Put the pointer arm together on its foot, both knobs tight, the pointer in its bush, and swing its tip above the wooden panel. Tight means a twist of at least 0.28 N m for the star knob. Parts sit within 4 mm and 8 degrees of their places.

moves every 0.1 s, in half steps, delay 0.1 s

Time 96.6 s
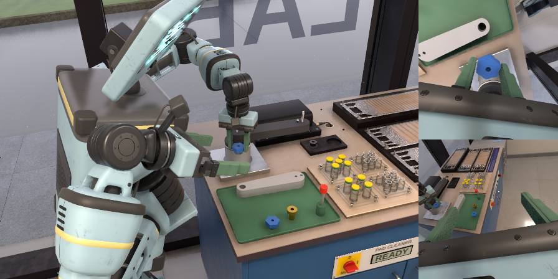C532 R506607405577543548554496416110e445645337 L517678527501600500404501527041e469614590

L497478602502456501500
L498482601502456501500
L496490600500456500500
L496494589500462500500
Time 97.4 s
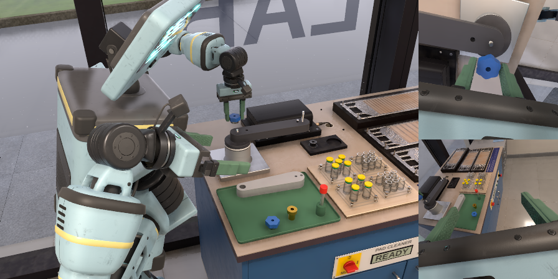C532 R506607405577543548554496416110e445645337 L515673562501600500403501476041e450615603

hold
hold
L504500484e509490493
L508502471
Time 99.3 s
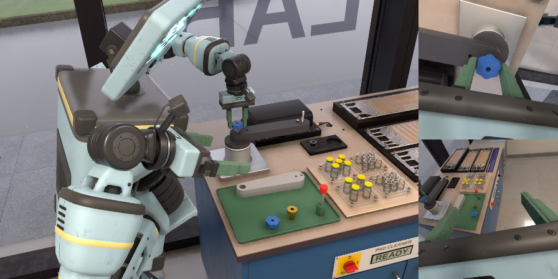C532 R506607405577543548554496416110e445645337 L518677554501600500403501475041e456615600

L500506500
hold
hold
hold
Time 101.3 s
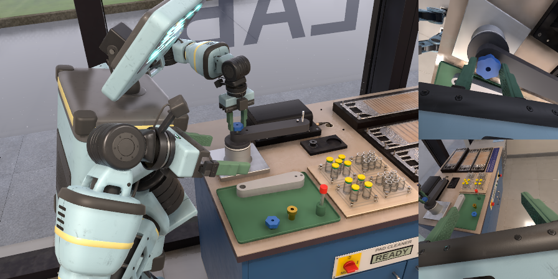C532 R506607405577543548554496416110e445645337 L517678554501600500595499530041e456623602

L502500501498616499500
L502500501500616500500
L502500501500616500500e502504501
L502500501500614500500
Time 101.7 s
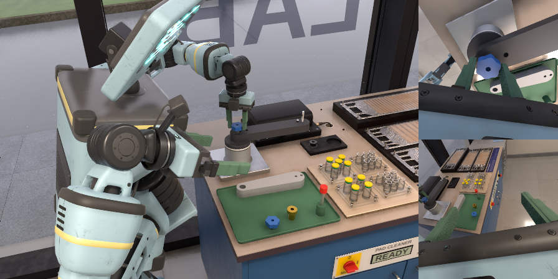C532 R506607405577543548554496416110e445645337 L517678554501600500585499448041e456624602

L502500501501614498500
L502500501501616498500e500504500
L502500501500614500500
L502500501499608497500
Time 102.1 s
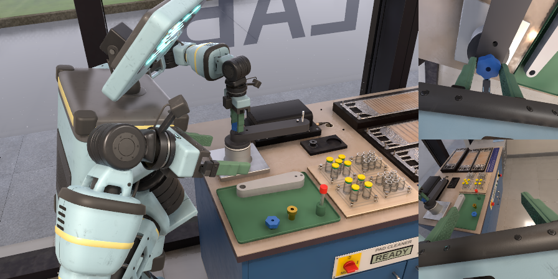C532 R506607405577543548554496416110e445645337 L517678554501600500517500401041e457626602

L500500500499594497500e500504500
L500500500500556500500
L500500500500520500500
hold
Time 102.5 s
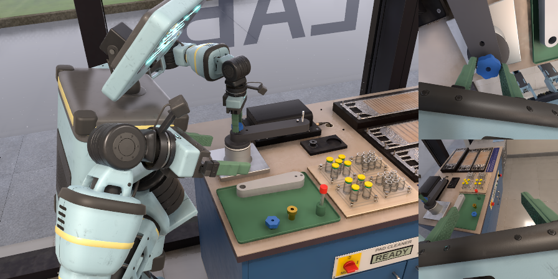C532 R506607405577543548554496416110e445645337 L517678554501600500473500404041e457626602

hold
L502500501500500500514
L500500500500500500508
hold
hold
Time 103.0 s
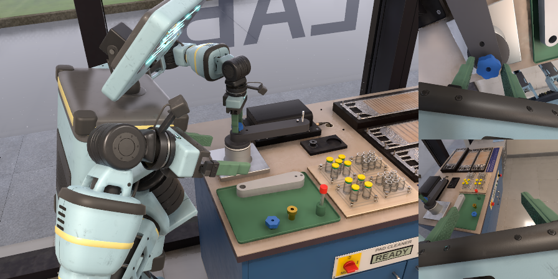C532 R506607405577543548554496416110e445645337 L517678554501600500473501404049e457626602

L500500500500492500500
L500500500500462500500
L500500500500430500500
L500500500500406500500e501492498
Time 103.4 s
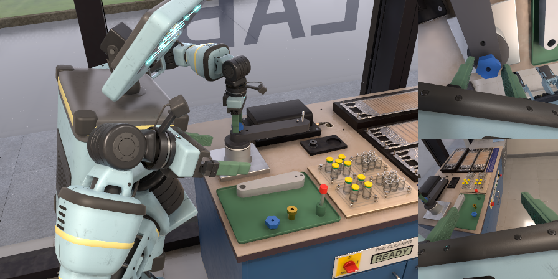C532 R506607405577543548554496416110e445645337 L517678554501600500492500400049e457626602

L500500500500392500500
L500500500500388500500
L500502500500386500500e500492500
L500500500500386500500
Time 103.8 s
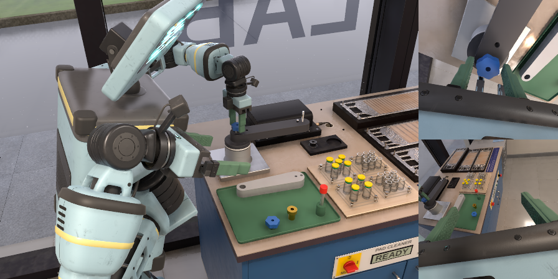C532 R506607405577543548554496416110e445645337 L517678554501600500565499424049e456625602

L500500500500384500500
L500498500499384502500e498492499
L500500500499386502500
L500500500500386500500
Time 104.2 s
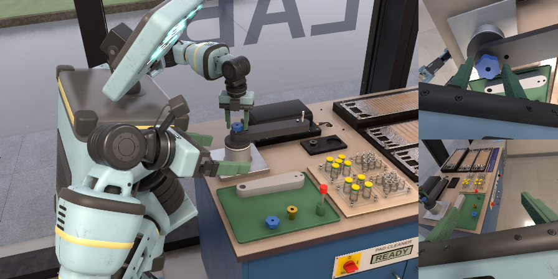C532 R506607405577543548554496416110e445645337 L517678554501600500600499500049e456623602

L500502500500384500500e501492498
L500500500500386500500
L500500500500386500500
L500500500499384502500e501490498
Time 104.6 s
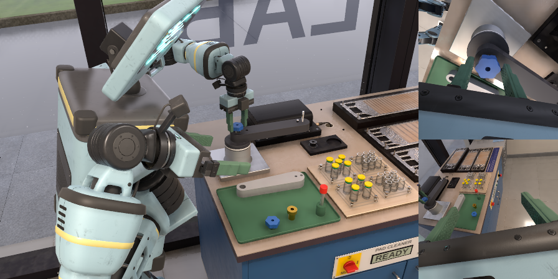C532 R506607405577543548554496416110e445645337 L518678554502600500566499575049e456622602

L500500500499384502500
L500500500500386500500
L500500500500386500500e499488497
L500500500500386500500
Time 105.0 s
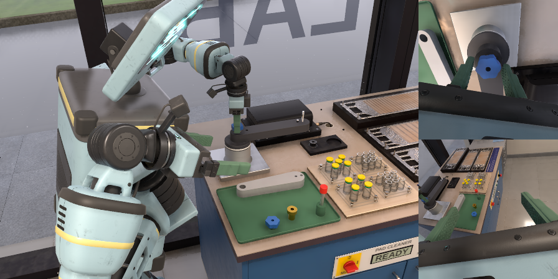C532 R506607405577543548554496416110e445645337 L518678554501600500487500599049e456620602

L500500500500386500500
L500500500500386500500e498490499
L500498500500386500500
L500500500500388500500
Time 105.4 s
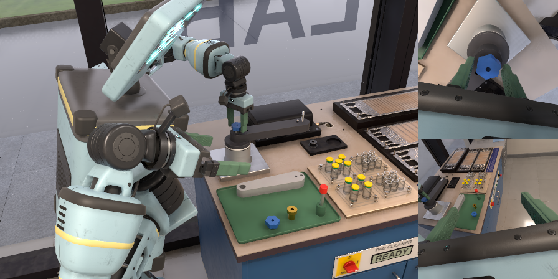C532 R506607405577543548554496416110e445645337 L518678554502600500416501555049e456617601

L500502500499400502500e502490496
L500500500500420500460
L500498500500454500460
L500500500500484500460
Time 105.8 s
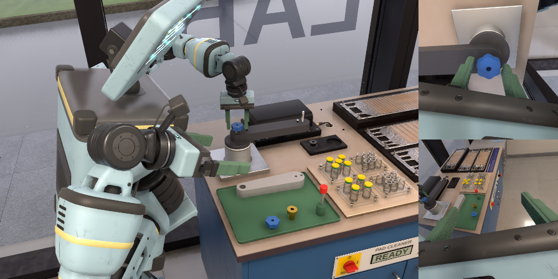C532 R506607405577543548554496416110e445645337 L518678554501600500400501492040e456616601

L500500500500498500490
L500500500500502500490
L500500500500502500490
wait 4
L500500500500538500500
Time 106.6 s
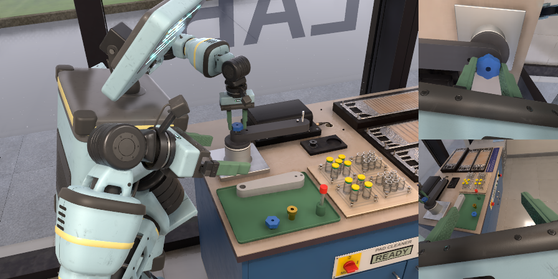C532 R506607405577543548554496416110e445645337 L517678554501600500401501489039e456616601

L500500500500578500500
L500500500500602500500e499506502
L500500500500610500500
L500500500500614500500
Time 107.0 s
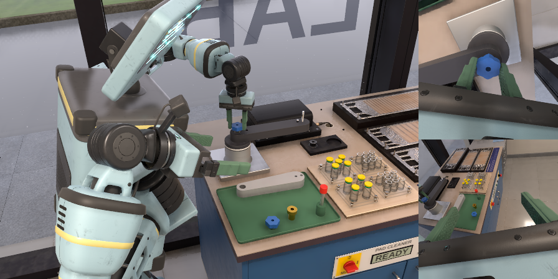C532 R506607405577543548554496416110e445645337 L517678554501600500411501546038e456618601

L500500500498614499500e499508502
L500500500498616499500
L500500500500614500500
L500500500500614500500e501508503
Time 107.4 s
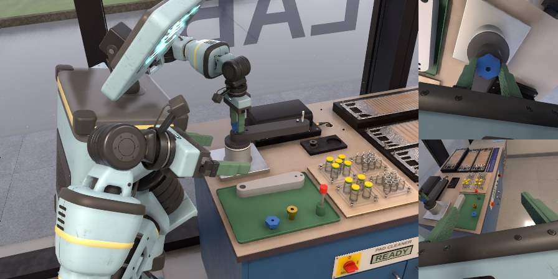C532 R506607405577543548554496416110e445645337 L518678554501600500476500597038e456620601

L500500500498616499500
L500500500500616500500
L500500500500614500500e500506500
L500500500500614500500
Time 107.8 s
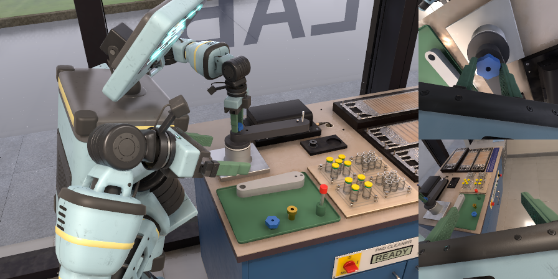C532 R506607405577543548554496416110e445645337 L517678554501600500557499582038e456622602

L500500500500616500500
L500500500500616500500e499504502
L500500500500614500500
L500500500500614500500
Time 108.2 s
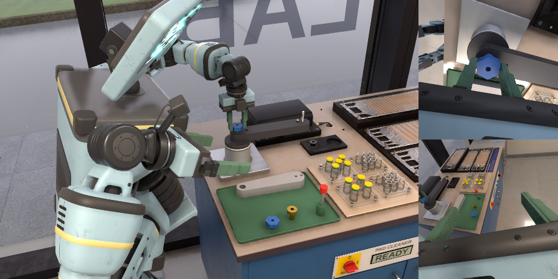C532 R506607405577543548554496416110e445645337 L517678554501600500599499510038e456623602

L502500501500616500500e499506502
L502500501500616500500
L502500501500614500500
L502500501500614500500e499504502
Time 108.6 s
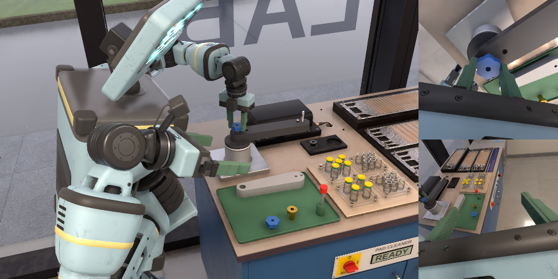C532 R506607405577543548554496416110e445645337 L517678554501600500573500432038e457625602

L502500501500614500500
L502500501500614500500
L502500501498606499500e497502501
L502500501498592499500
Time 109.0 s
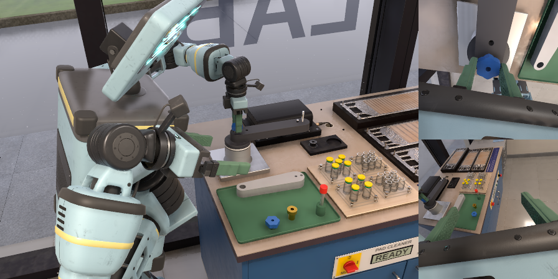C532 R506607405577543548554496416110e445645337 L517679554501600501498501400038e457626602

L502500501500556500500
L502500501500520500500
hold
hold
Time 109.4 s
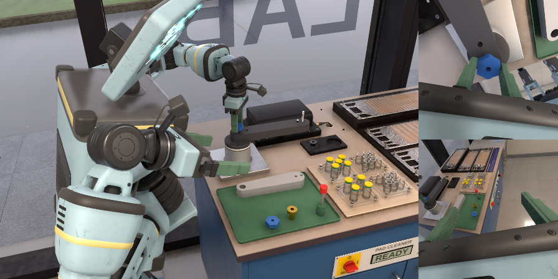C532 R506607405577543548554496416110e445645337 L517679554501600501464501407038e457627602

L502500501500500500514
L502500501500500500510
hold
hold
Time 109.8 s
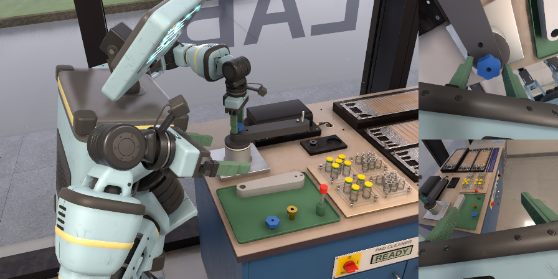C532 R506607405577543548554496416110e445645337 L518679554501600501464501407048e457626602

L498500499500478500500
L498500499500440500500
L500500500500410500500e497494501
L500500500500394500500
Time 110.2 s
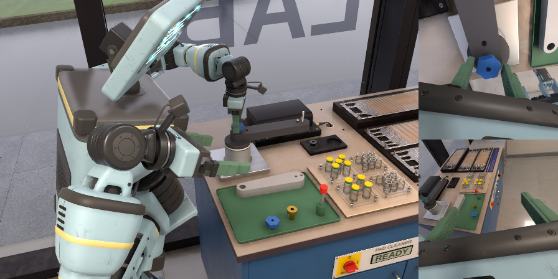C532 R506607405577543548554496416110e445645337 L517679554501600500502500400048e457626602

L500500500500388500500
L500500500500386500500e500492500
L500500500500384500500
L501500498500384500500
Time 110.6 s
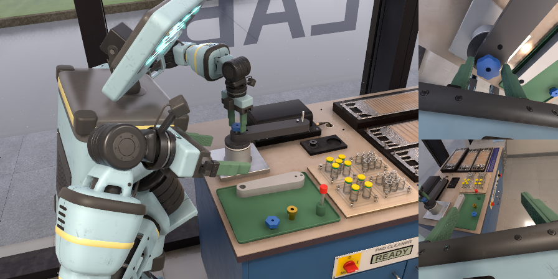C532 R506607405577543548554496416110e445645337 L517679554501600500576499435048e456625602

L500500500500386500500e498490499
L500500500500386500500
L500498500500384500500
L500500500499386502500e501492498
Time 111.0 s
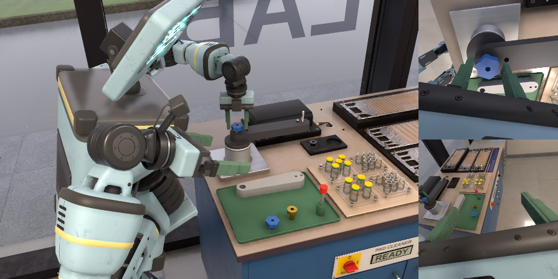C532 R506607405577543548554496416110e445645337 L517678554501600500599499515048e456624602

L500500500499386502500
L500500500500386500500
L500502500500384500500e498492499
L500500500500386500500
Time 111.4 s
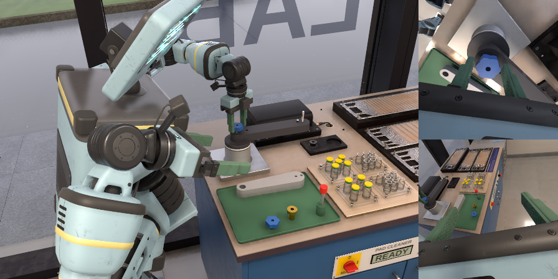C532 R506607405577543548554496416110e445645337 L517679554501600500553499585048e456622602

L500498500500386500500
L500502500499384502500e501490498
L500500500500384500500
L500498500500386500500
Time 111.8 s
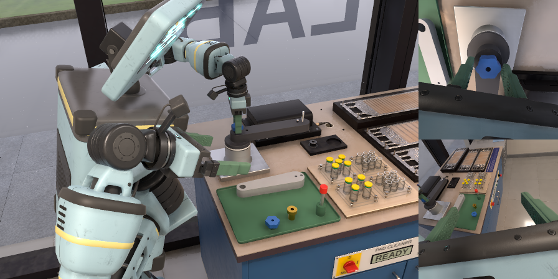C532 R506607405577543548554496416110e445645337 L518679554501600500471500596048e456620601

L500500500500386500500e498490499
L500500500500386500500
L500500500500386500500
L500500500499390502500e499488497
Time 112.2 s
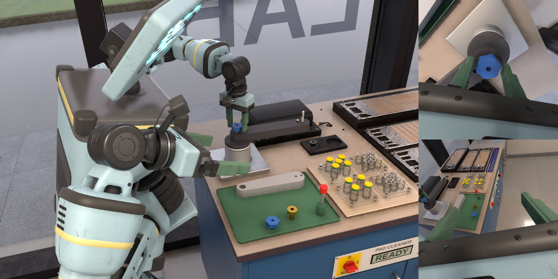C532 R506607405577543548554496416110e445645337 L518678554502600500409501541048e456618601

L500500500500396500500
L500500500500422500460
L498502499500464500460
L500500500500492500460
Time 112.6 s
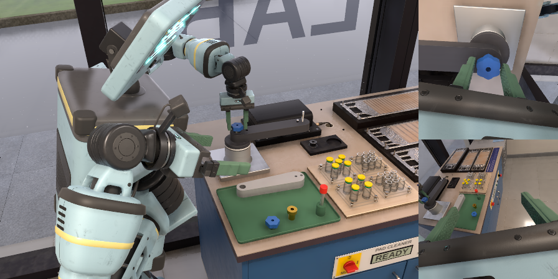C532 R506607405577543548554496416110e445645337 L517679554501600500401501488041e456617601

L500498500500500500490
L500498500500500500490
L500498500500500500490
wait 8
L500498500500540500500
L500498500500582500500e499502502
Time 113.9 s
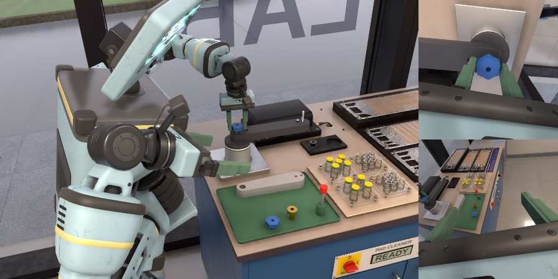C532 R506607405577543548554496416110e445645337 L517679554501600500400501499041e456617601

L500498500500604500500
L500498500500610500500
L500498500498614499500e499508502
L500498500498614499500
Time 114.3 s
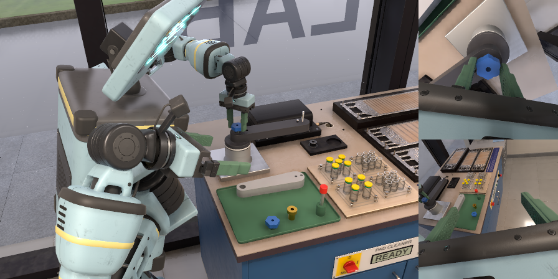C532 R506607405577543548554496416110e445645337 L517679554501600500430501571041e456619601

L500498500500614500500
L500496500498616499500e499508502
L500496500498614499500
L500498500498614499500
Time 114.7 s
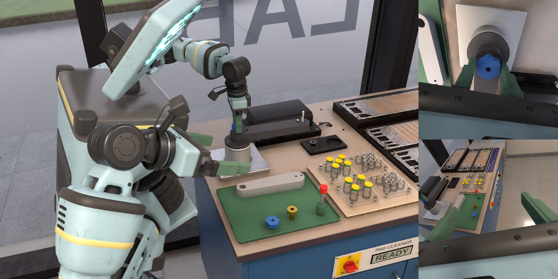C532 R506607405577543548554496416110e445645337 L517679554501600500507500600041e456621602

L500498500498614499500e499506502
L500498500498616499500
L500498500498616499500
L500496500498614499500e500504500
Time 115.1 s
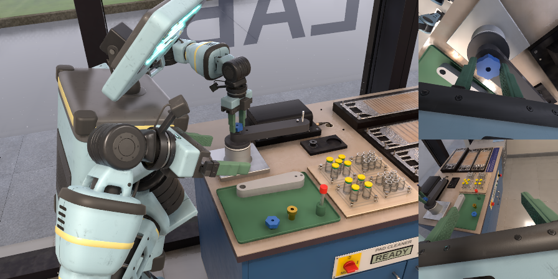C532 R506607405577543548554496416110e445645337 L517679554501600500580499560041e456623602

L500496500500614500500
L500496500500616500500
L500496500500616500500e500504500
L500496500500614500500
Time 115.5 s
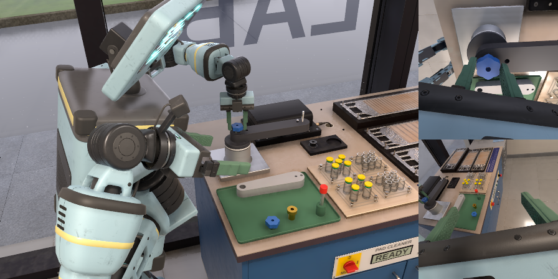C532 R506607405577543548554496416110e445645337 L517679554501600500598499479041e456624602

L502496501500614500500
L502496501500616500500e499504502
L502496501500616500500
L502496501500614500500
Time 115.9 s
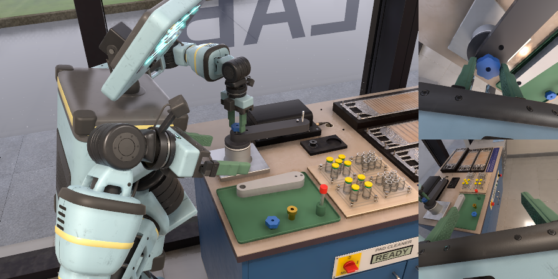C532 R506607405577543548554496416110e445645337 L517679554501600500548500413041e457626602

L502496501498614499500e499502502
L502496501498608499500
L502496501498594499500
L502496501498558499500
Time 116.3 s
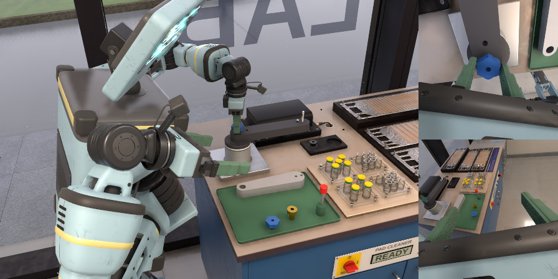C532 R506607405577543548554496416110e445645337 L517679554501600501473501404041e457627602

hold
hold
hold
L502496501498500499514
L502496501498500499508
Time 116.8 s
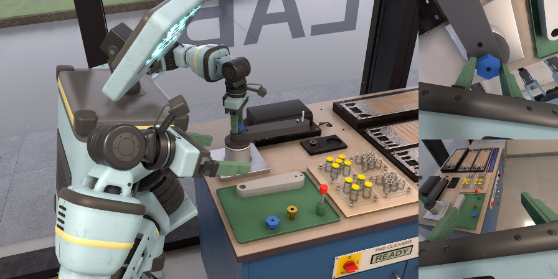C532 R506607405577543548554496416110e445645337 L517679554501600501464501407041e457627602

hold
hold
L498502499500478500500e501494498
L498502499500440500500
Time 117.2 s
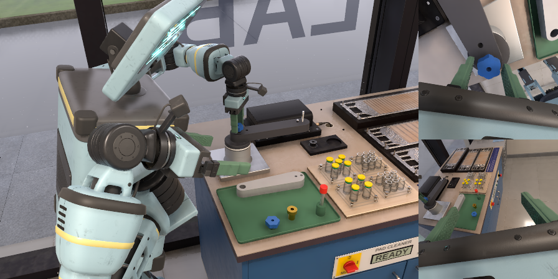C532 R506607405577543548554496416110e445645337 L518678554501600500465500406049e456627602

L500500500500408500500
L500500500499392502500e501492498
L500500500500388500500
L500500500502386501500
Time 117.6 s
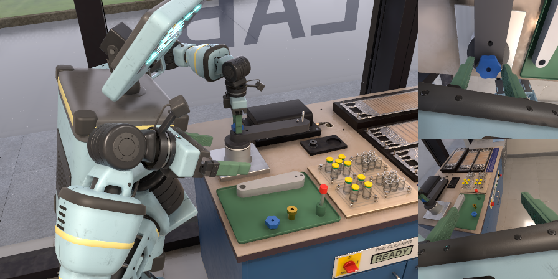C532 R506607405577543548554496416110e445645337 L518678554501600500533499406049e456625602

L498500499500384500500e501492498
L501498498500384500500
L500500500500386500500
L500502500499386502500e500492500
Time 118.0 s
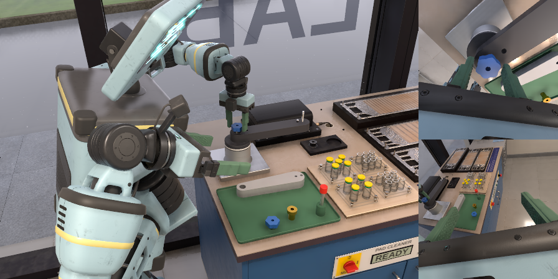C532 R506607405577543548554496416110e445645337 L518678554501600500593499463049e456625602

L500500500500386500500
L500498500500386500500
L500498500500386500500e498492499
L500500500499386502500
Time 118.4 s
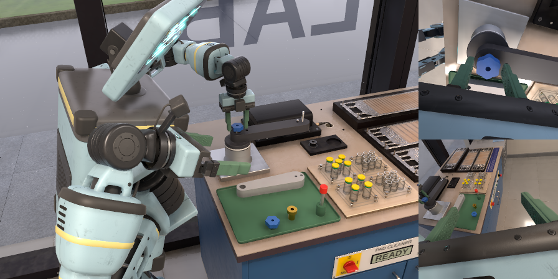C532 R506607405577543548554496416110e445645337 L517679554501600500589499545049e456623602

L500500500499384502500
L500500500500384500500e498490499
L500498500500386500500
L500500500500386500500
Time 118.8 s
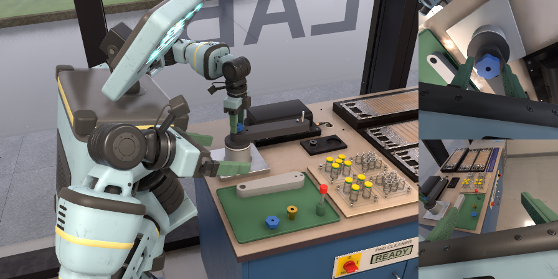C532 R506607405577543548554496416110e445645337 L518678554502600500524500597049e456621602

L500502500500386500500e501490498
L500500500500386500500
L500498500500384500500
L500500500499386502500e499488497
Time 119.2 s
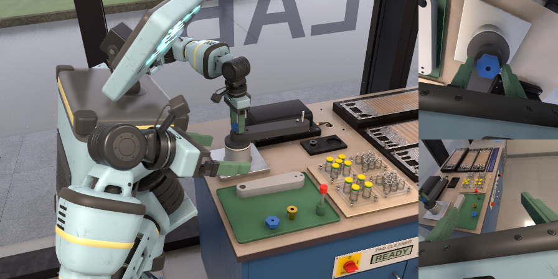C532 R506607405577543548554496416110e445645337 L518679554502600500443501582049e456619601

L500500500499386502500
L500498500500390500500
L500502500500396500500e498490499
L500500500500422500460
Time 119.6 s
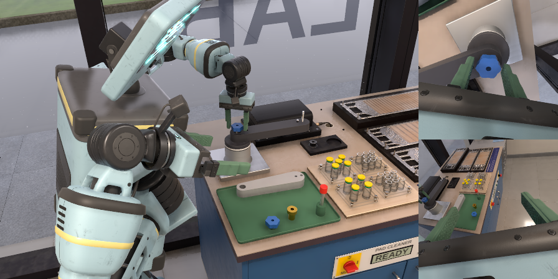C532 R506607405577543548554496416110e445645337 L518679554501600500401501513049e456617601

L500500500500462500460
L500498500500492500460
L500498500500500500490
L500498500500500500490
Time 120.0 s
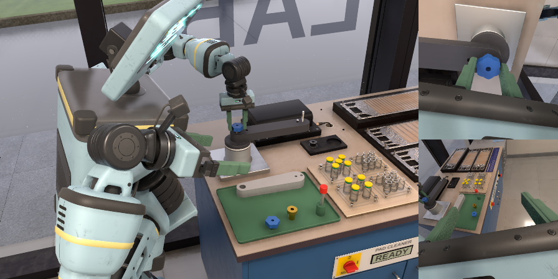C532 R506607405577543548554496416110e445645337 L517679554501600500401501487040e456616601

L500498500500500500490
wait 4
L500498500500540500500
L500500500501582498500
L500500500501604498500e499506502
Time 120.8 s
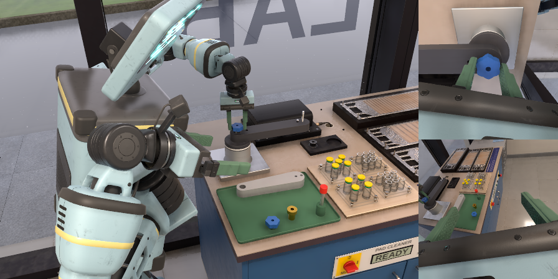C532 R506607405577543548554496416110e445645337 L517679554501600500401501516040e456618601

L500500500500612500500
L500500500500614500500
L500498500498614499500e499508502
L500498500498614499500
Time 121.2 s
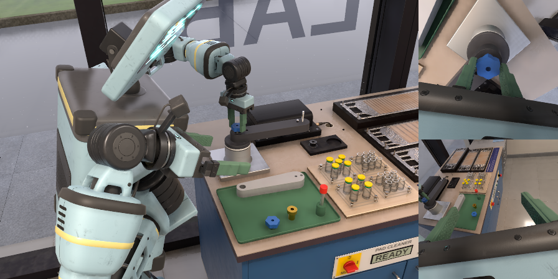C532 R506607405577543548554496416110e445645337 L517679554501600500446500584040e456620601

L500498500499614497500
L500498500499614497500e499506502
L500498500498616499500
L500498500498616499500
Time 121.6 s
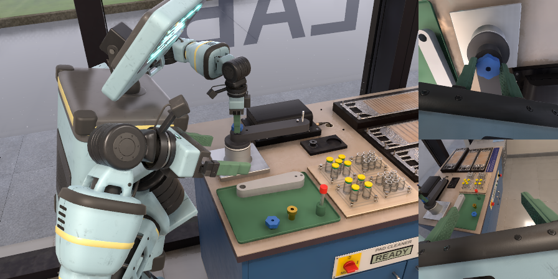C532 R506607405577543548554496416110e445645337 L517679554501600500528499596040e456621602

L500498500498614499500e499506502
L500498500498614499500
L500500500500614500500
L500498500500616500500e500506500
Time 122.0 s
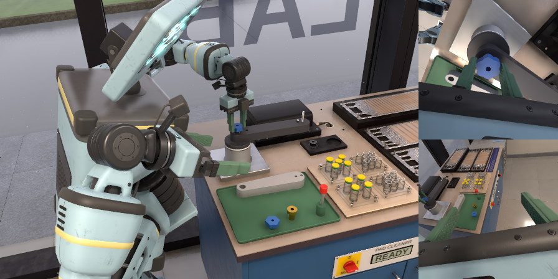C532 R506607405577543548554496416110e445645337 L517679554501600500591499542039e456623602

L500498500500616500500
L500498500500616500500
L500498500500614500500e499504502
L502498501500614500500
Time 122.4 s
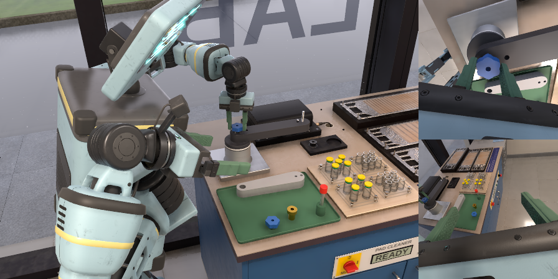C532 R506607405577543548554496416110e445645337 L517679554501600500591499459039e456625602

L502498501500614500500e500502500
L502498501500614500500
L502498501500616500500
L502498501500614500500e499504502
